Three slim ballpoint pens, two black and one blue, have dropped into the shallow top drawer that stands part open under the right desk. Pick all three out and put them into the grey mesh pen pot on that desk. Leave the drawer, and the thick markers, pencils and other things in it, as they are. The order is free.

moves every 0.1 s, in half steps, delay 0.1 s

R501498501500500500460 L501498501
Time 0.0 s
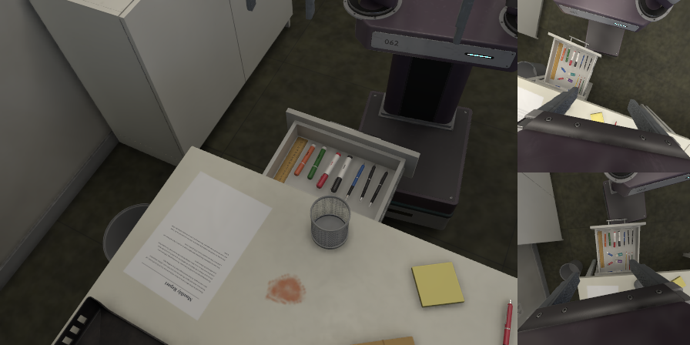C558 R492654438500600500594500466110e533609481 L582648397500600500594500466111e615614439

R506508500500500500460
R511524497499502501460
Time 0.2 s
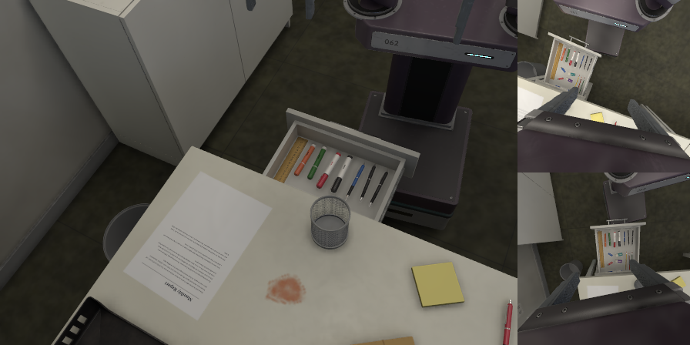C558 R492655438500600500594500466090e533609481 L582648397500600500594500466111e615615438

R520550491499502501460
R529576486499502501460
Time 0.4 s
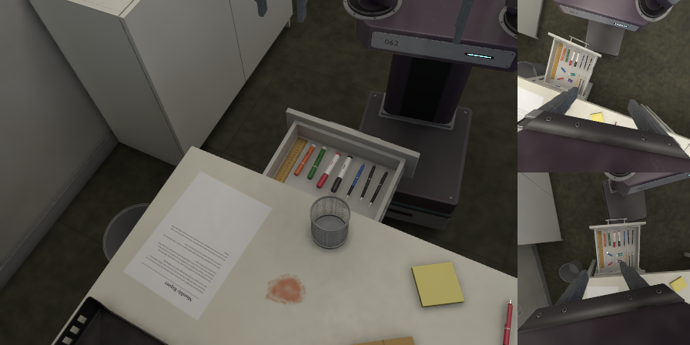C558 R494660437500600500594500465050e535608483 L582648397500600500594500466111e615615438

R535596483497504503475
R536602482496506502500
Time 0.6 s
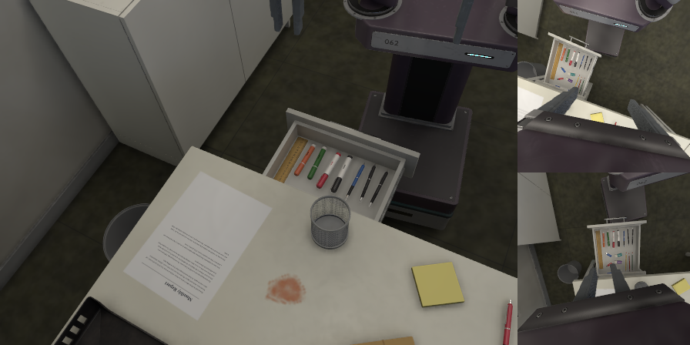C558 R497670435499600500593501464025e538607484 L582648397500600500594500466111e615615438

R536604482496504502500
R538604480496504502500
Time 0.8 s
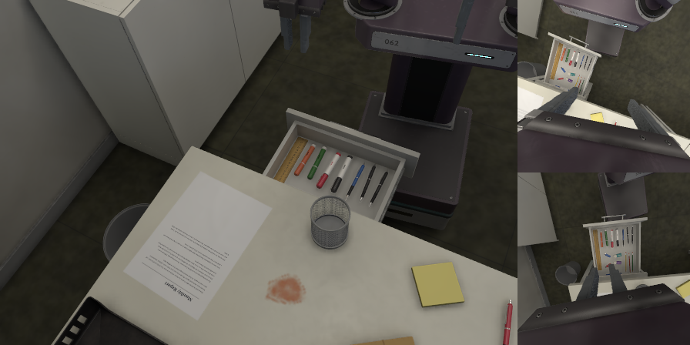C558 R501681433498600498593501463025e540607485 L582648397500600500594500466111e615615438

R538604480496504502500
R538604480496504502500
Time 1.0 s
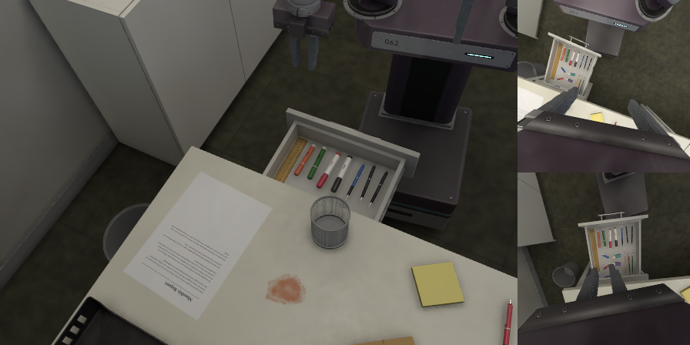C558 R504689431498600498592501462025e540607484 L582648397500600500594500466111e615615438

R538604480494504500500
R536604479494504500500
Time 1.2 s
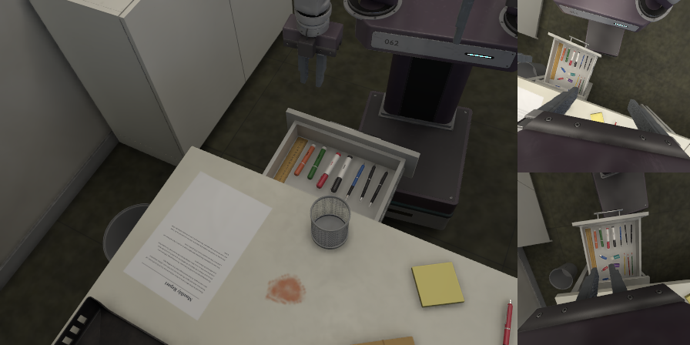C558 R509703428497600496592501460025e539608481 L582648397500600500594500466111e615615439

R535606480494506500500
R536606482
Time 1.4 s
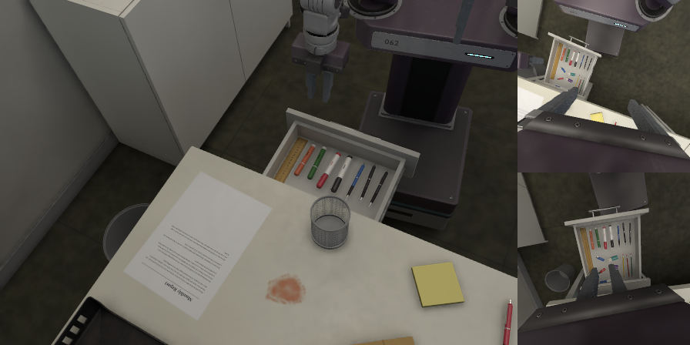C558 R512714426497600495591501458025e538609476 L582648397500600500594500466111e615615439

R538606480496504499500
R536606479494504500500
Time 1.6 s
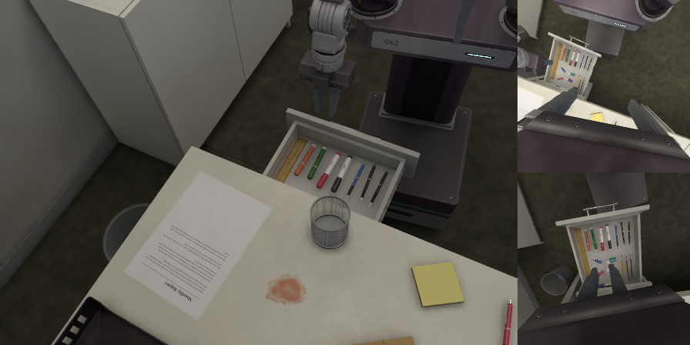C558 R516726424497600494590500457025e536612469 L582648397500600500594500466111e615615439

R536606479494506500500
R536604479494504500500
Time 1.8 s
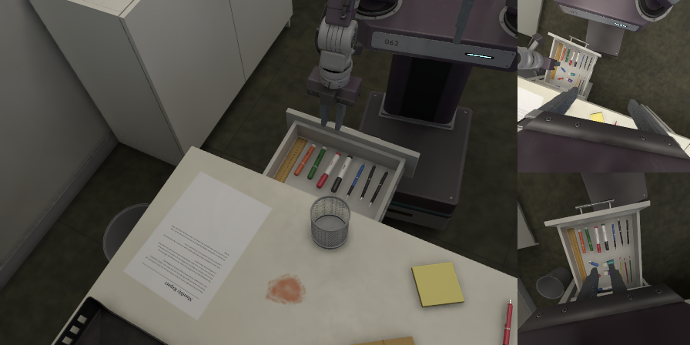C558 R519737422497600493589500455025e535617461 L582648397500600500594500466111e615615439

R536606479496504499500
R536606479496504499500
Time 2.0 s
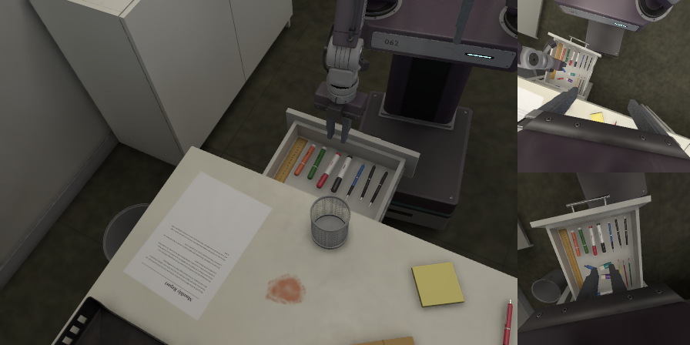C558 R523748420497600492589499454025e534623453 L582648397500600500594500466111e615615439

R533606479496504499500
R530608479496504499500
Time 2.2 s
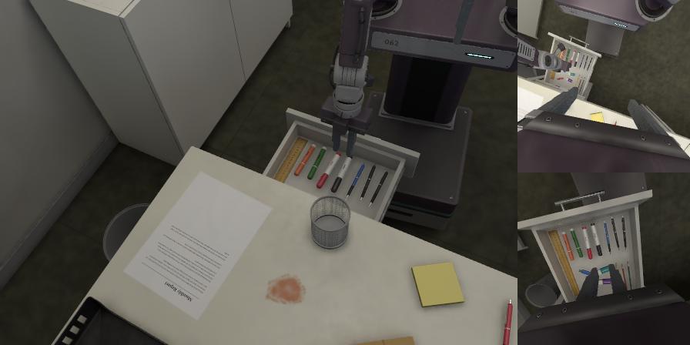C558 R527759418497600491588498453025e535631445 L582648397500600500594500466111e615615439

R526610478499504499500
R521610481501504499500
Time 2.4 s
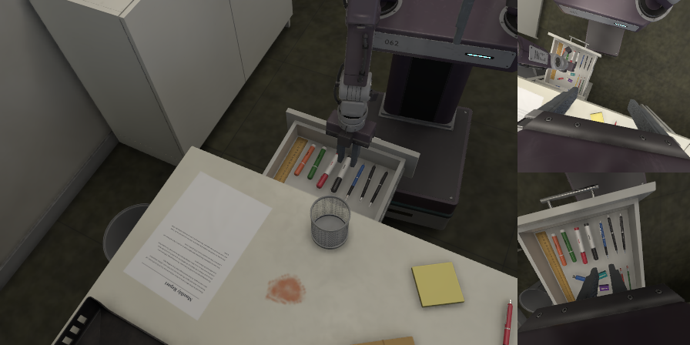C558 R529771416498600491587498451025e535641438 L582648397500600500594500466111e615614439

R514604483506502497500
R507592487507500498500
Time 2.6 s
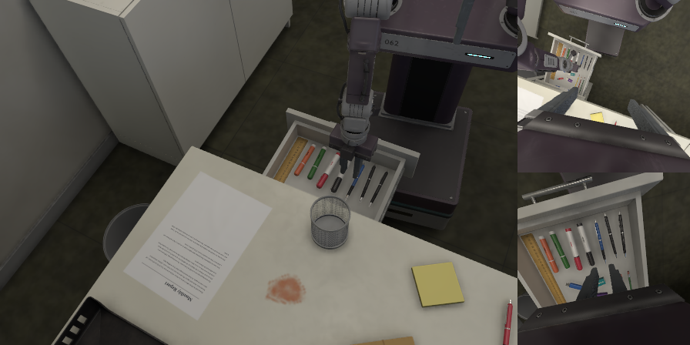C558 R531782414499600493587498450025e535652433 L582648397500600500594500466111e615614439

R501570490507500498500
R500546494506500500500
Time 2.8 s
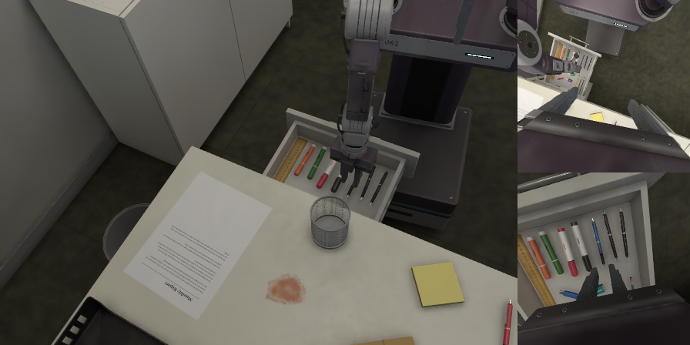C558 R531790413499600496587499450025e535660431 L582648397500600500594500466111e615614439

R500522497
R500508500
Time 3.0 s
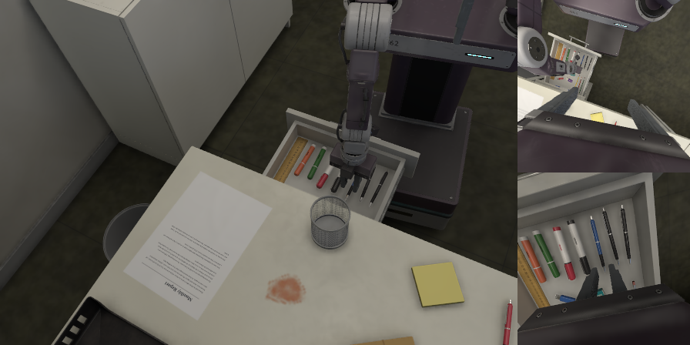C558 R531793413499600498587500450025e535663430 L582648397500600500594500466111e615614439

hold
hold
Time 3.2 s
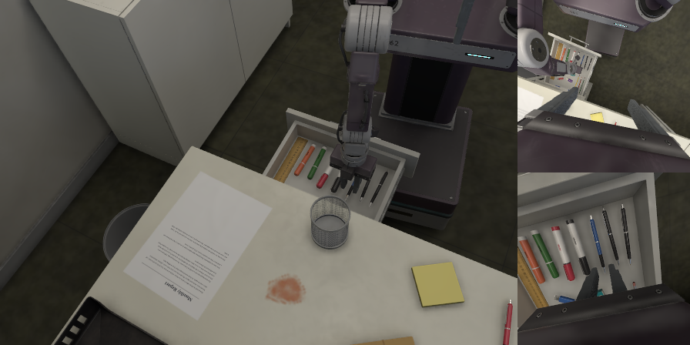C558 R531793413499600498587500450025e535663430 L582648397500600500594500466111e615614439

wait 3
R500496500
hold
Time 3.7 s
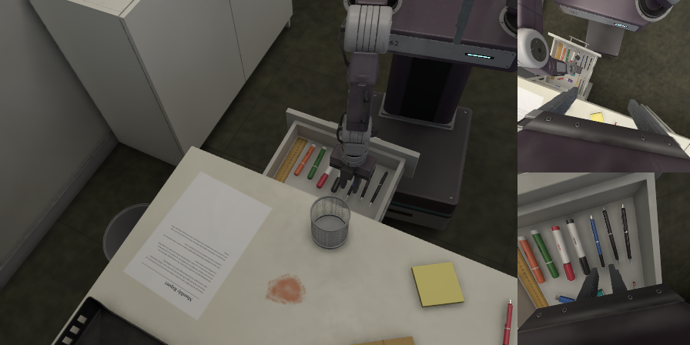C558 R531793413499600498587500450025e535663430 L582648397500600500594500466111e615614439

hold
R500500503
R500510503
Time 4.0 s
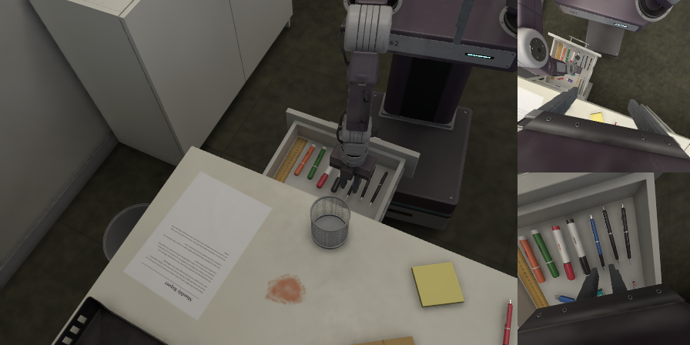C558 R531793413499600498587500450025e535663430 L582648397500600500594500466111e615614439

R500524503
R500538503
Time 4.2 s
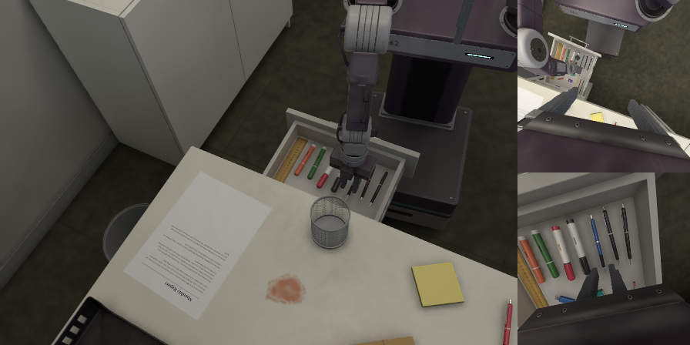C558 R531794413499600498587500450025e535665429 L582648397500600500594500466111e615614439

R499544501
R500538500500500500500
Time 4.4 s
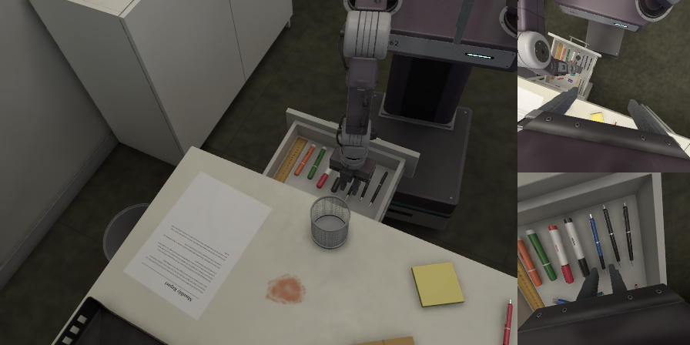C558 R531799413499600498587500450025e534670429 L582648397500600500594500466111e615614439

R500524500
R500510500
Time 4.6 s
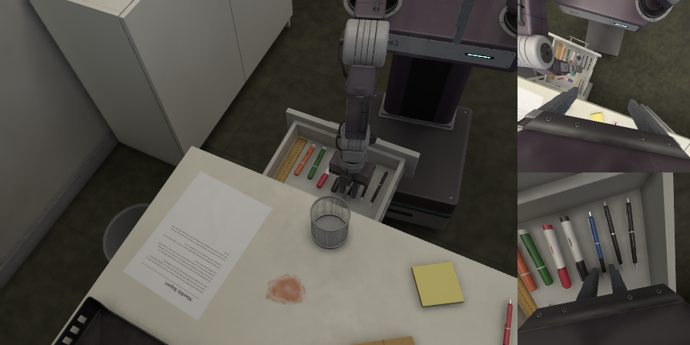C558 R530803413499600498587500450025e534673429 L582648397500600500594500466111e615614439

hold
hold
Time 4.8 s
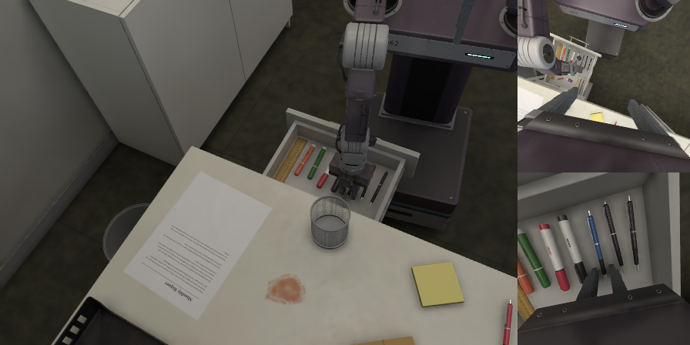C558 R530804413499600498587500450025e534673429 L582648397500600500594500466111e615614439

R501498501500500500482
hold
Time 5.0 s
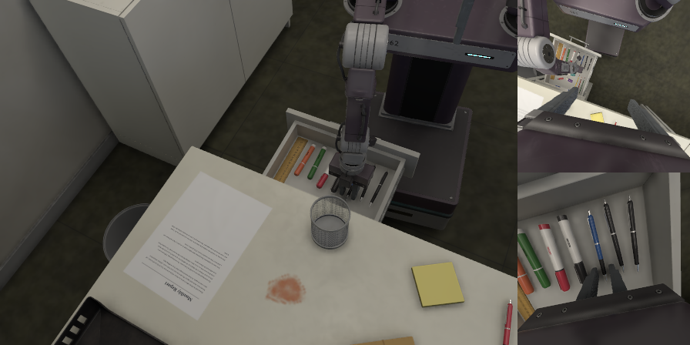C558 R530804413499600498587500450025e534673429 L582648397500600500594500466111e615614439

hold
hold
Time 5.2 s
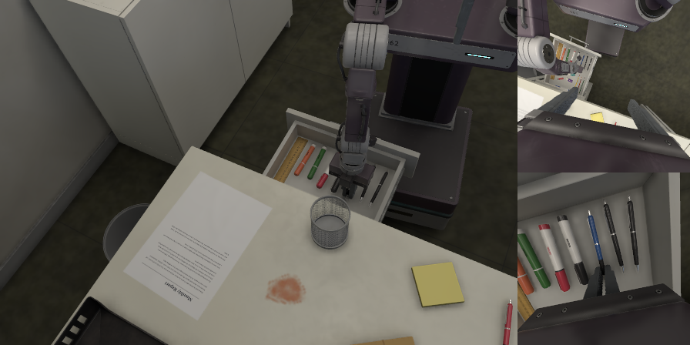C558 R531804413499600498587500450008e534673429 L582648397500600500594500466111e615614439

hold
R500498500500500500497
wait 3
R501484501497500500500
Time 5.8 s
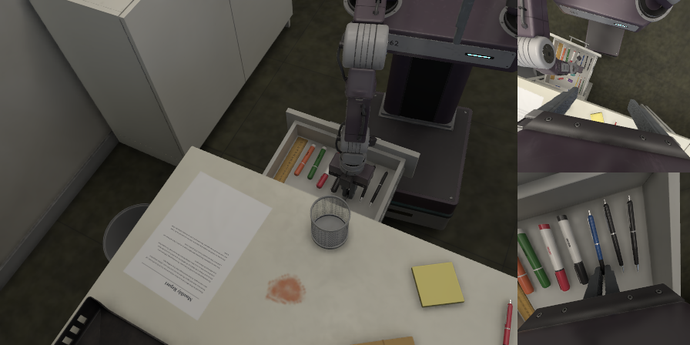C558 R530804413499600498587500450008e534673429 L582648397500600500594500466111e615614439

R500464500
R499434499493500502500
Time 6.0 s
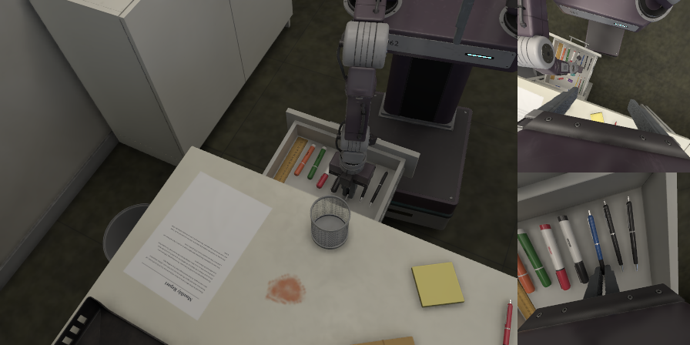C558 R530800413499600497587499450008e534670429 L582648397500600500594500466111e615614439

R500410494489498503500
R497394483482496505500
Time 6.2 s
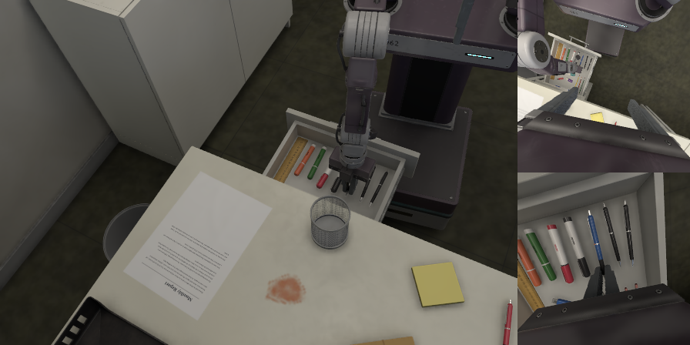C558 R530791412498600493587498451008e534661430 L582648397500600500594500466111e615614439

R495390473475494507500
R490390466471494508500
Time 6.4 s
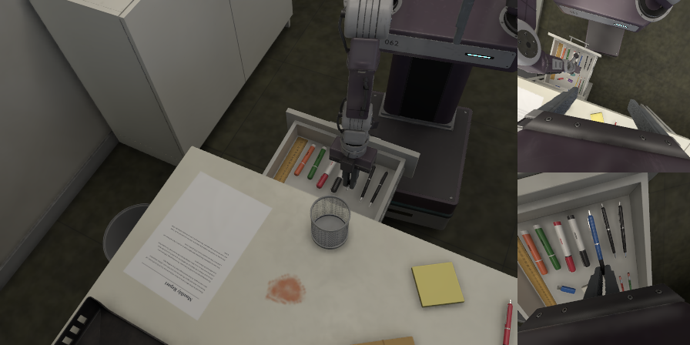C558 R530780410496599484588496453008e535651433 L582648397500600500594500466111e615614439

R490390464469494510500
R490390461469492510500
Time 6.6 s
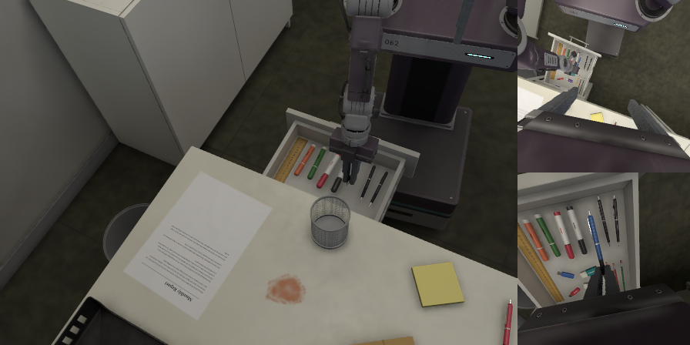C558 R529769406494596473589493455008e536641438 L582648397500600500594500466111e615615439

R490390461468492511500
R489390457469492510500
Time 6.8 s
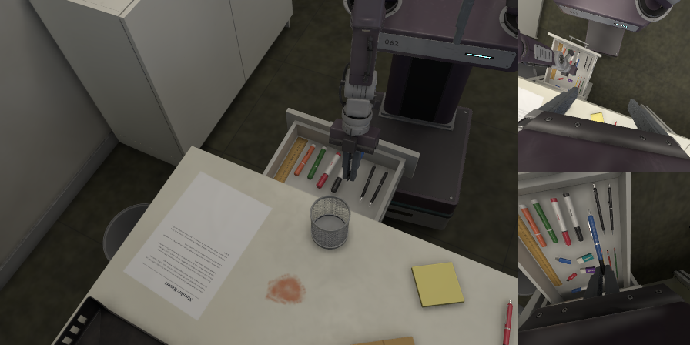C558 R527758402491592463591492459008e537633443 L582648397500600500594500466111e615615439

R486390454471494511500
R484392450473494511500
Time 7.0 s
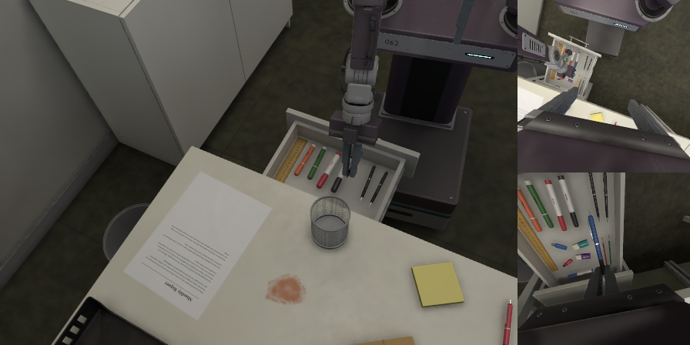C558 R526746397489588453592491462008e538626449 L582648397500600500594500466111e615615439

R484394450476494511500
R481396447479494511500
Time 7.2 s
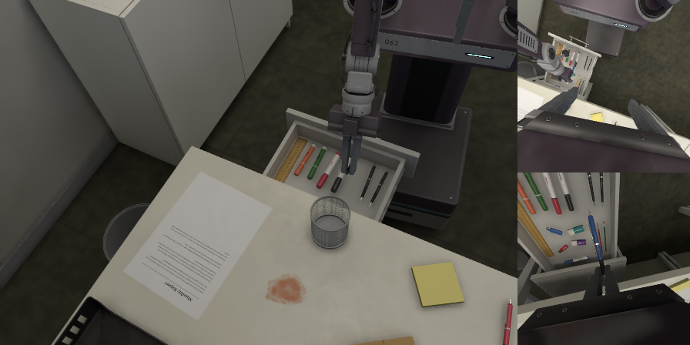C558 R524736392487583446593491465008e539621454 L582648397500600500594500466111e615615439

R480396445481494512500
R478398444482494511500
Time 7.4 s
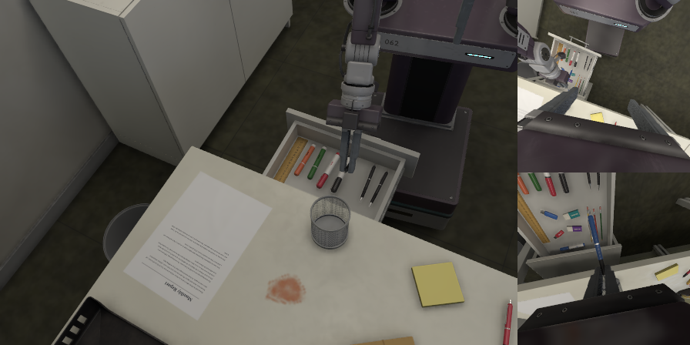C558 R522725386485579440594493467008e540617459 L582648397500600500594500466111e615615439

R478402441485494510500
R477404440486496509500
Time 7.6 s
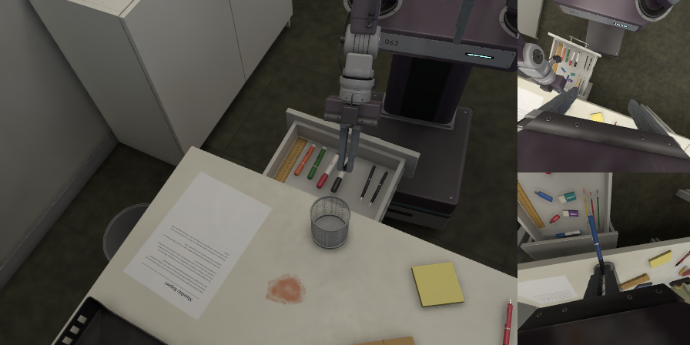C558 R521718382484575436595494469008e541616462 L582648397500600500594500466111e615615438

R475404439486496509500
R474406434485496510500
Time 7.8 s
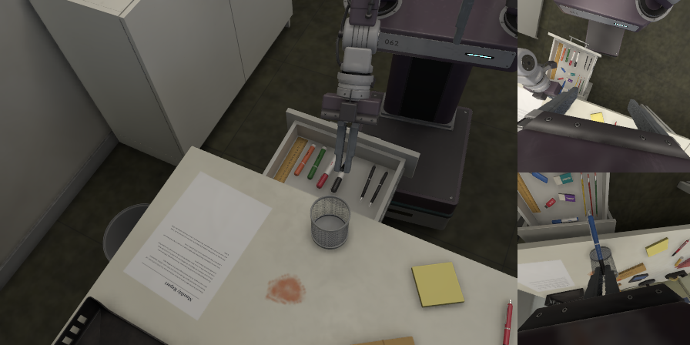C558 R517705374482571432596496471008e541613465 L582648397500600500594500466111e615615438

R474414429483496512500
R473424420479496511500
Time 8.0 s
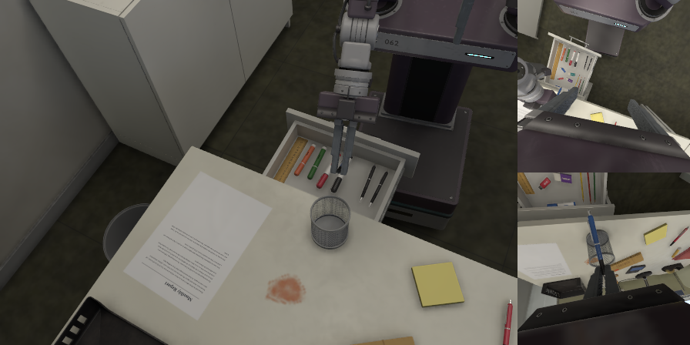C558 R515698368481568429596498472008e541613466 L582648397500600500594500466111e615615438

R473438412476498511500
R474456413476500508500
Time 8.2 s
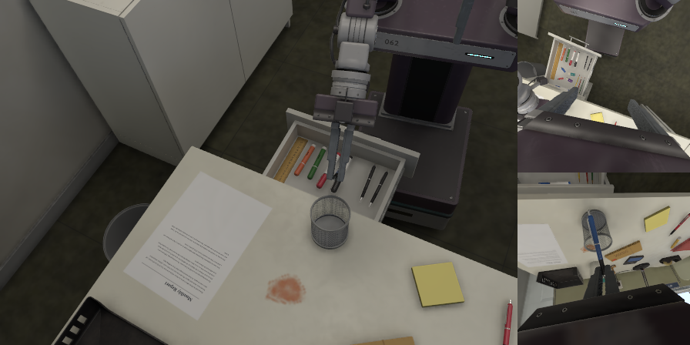C558 R512690357479560423597500474008e540615462 L582648397500600500594500466111e615615439

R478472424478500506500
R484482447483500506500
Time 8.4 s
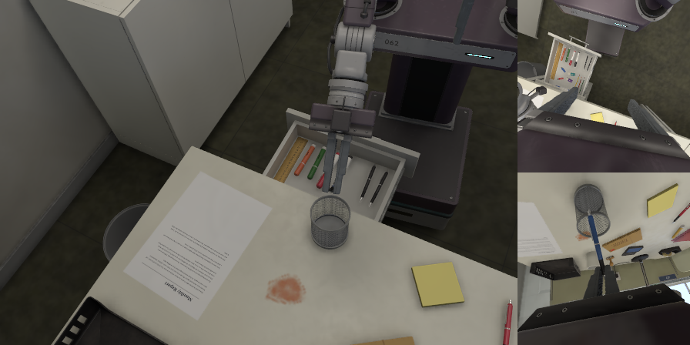C558 R509687349478554419597500474008e539618458 L582648397500600500594500466111e615615439

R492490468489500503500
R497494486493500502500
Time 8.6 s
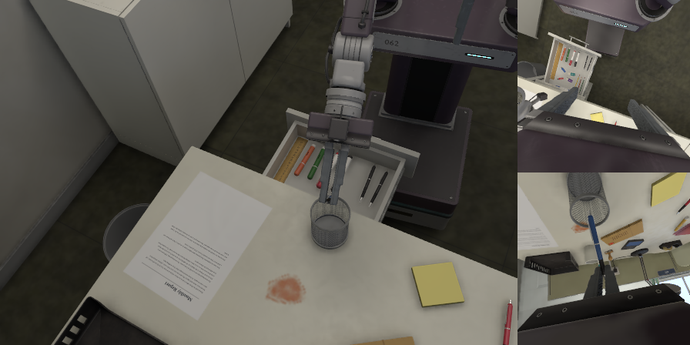C558 R508686345477551417597500474001e538620456 L582648397500600500594500466111e615614439

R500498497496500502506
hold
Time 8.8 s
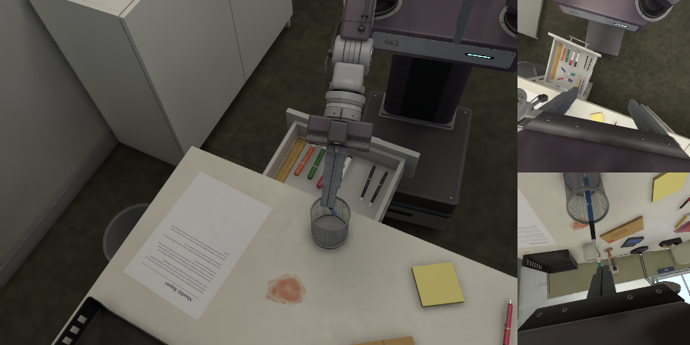C558 R508686344477549416597500474001e538621455 L582648397500600500594500466111e615614439

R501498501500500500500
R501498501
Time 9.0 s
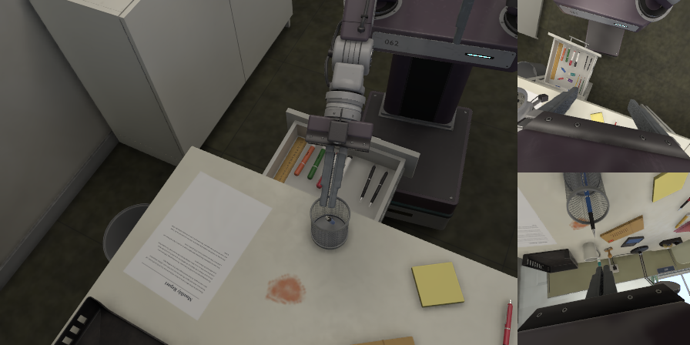C558 R508686344477549416597500474003e538621455 L582648397500600500594500466111e615614439

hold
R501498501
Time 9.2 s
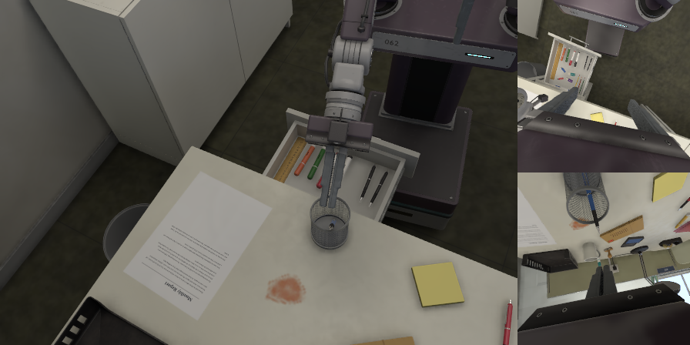C558 R508686344477549416597500474003e538621455 L582648397500600500594500466111e615614439

R501498501500500500521
R506504511501500499500
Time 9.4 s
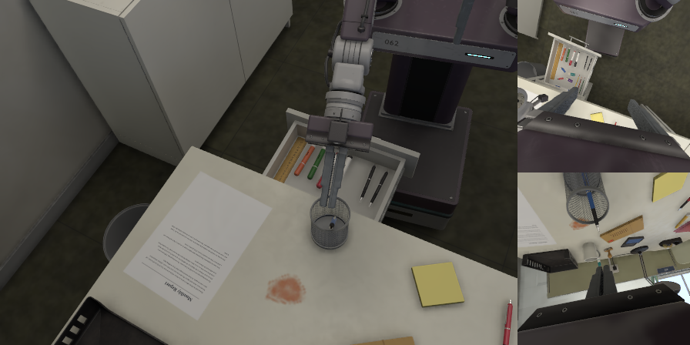C558 R508686344477549416597500474024e538621455 L582648397500600500594500466111e615614439

R514516526506500497500
R526532549508500494500
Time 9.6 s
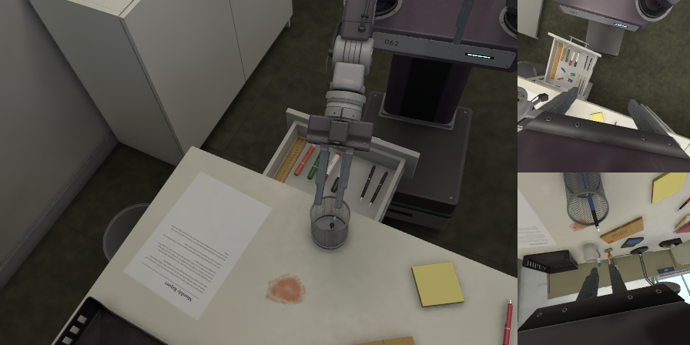C558 R509687346478551417597500474024e538620456 L582648397500600500594500466111e615614439

R536550570514500491500
R544558585517502488500
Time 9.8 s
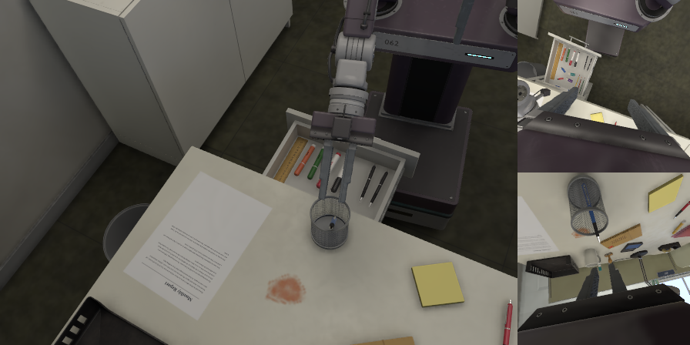C558 R512692353479555419596498474024e539618459 L582648397500600500594500466111e615615439

R547564590518502487500
R547566590519500488500
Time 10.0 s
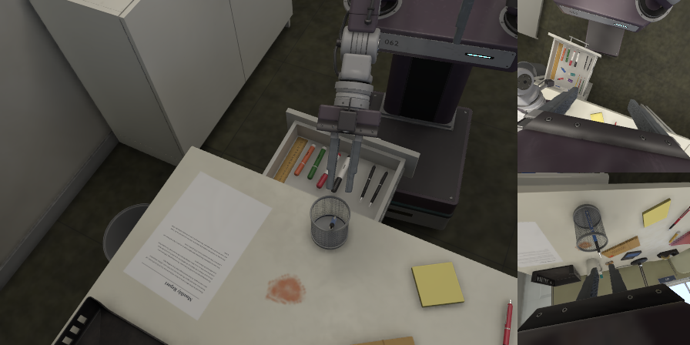C558 R517699362481560423596495473024e541615462 L582648397500600500594500466111e615615439

R547568590521500487500
R545570589521502487500
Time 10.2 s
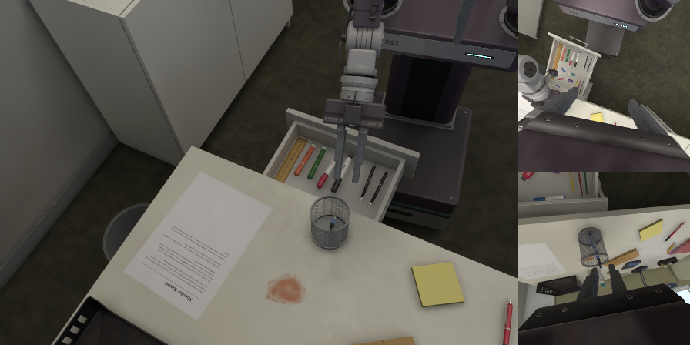C558 R520704369483565426596493473024e542615463 L582648397500600500594500466111e615615439

R544574588522502488500
R542580583525502488500
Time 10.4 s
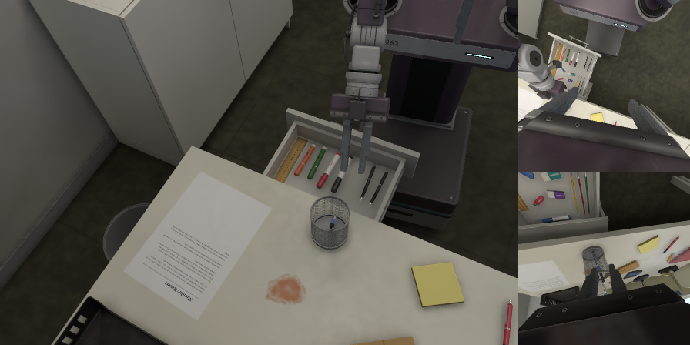C558 R526713380486572432595491471024e543614465 L582648397500600500594500466111e615615438

R539586578526502486500
R536594572528504488500
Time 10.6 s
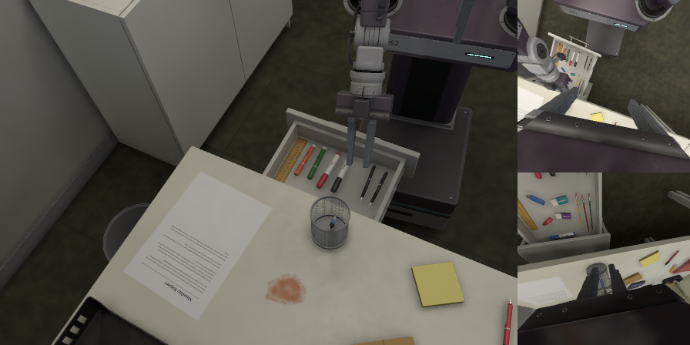C558 R530722388489578439594489469024e543614463 L582648397500600500594500466111e615615438

R533598567529504489500
R529602560532504489500
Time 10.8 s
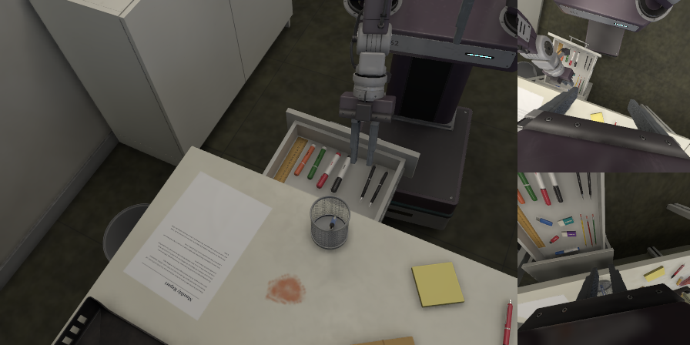C558 R533732395491584447594489466024e544617458 L582648397500600500594500466111e615615438

R525604556532504489500
R521606550532504492500
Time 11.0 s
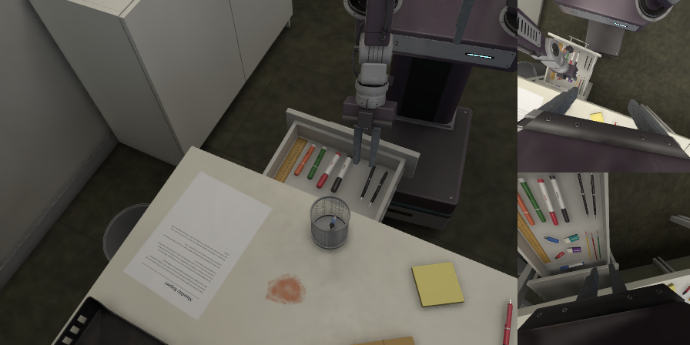C558 R536743401494590457593489464024e543622452 L582648397500600500594500466111e615615439

R520608546532504492500
R518608542531506493500
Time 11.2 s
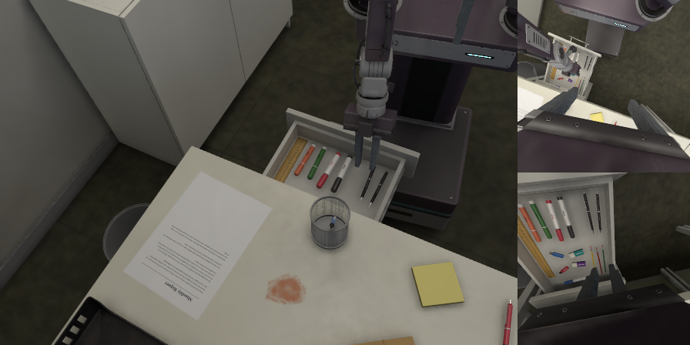C558 R538755405496595468592491461024e543629445 L582648397500600500594500466111e615615439

R515608539531506493500
R512610531530504495500
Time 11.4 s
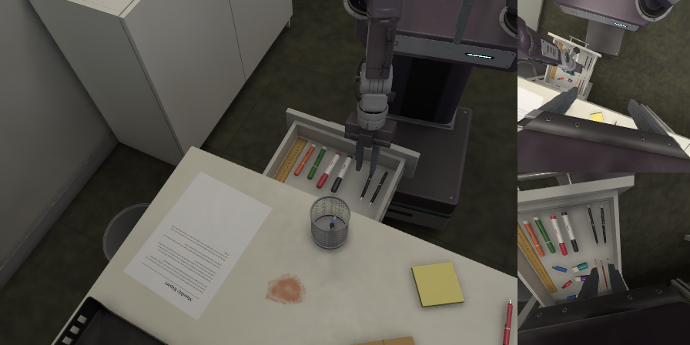C558 R539764408497597476591493459024e543633442 L582648397500600500594500466111e615615439

R508610521525502496500
R505600510521502498500
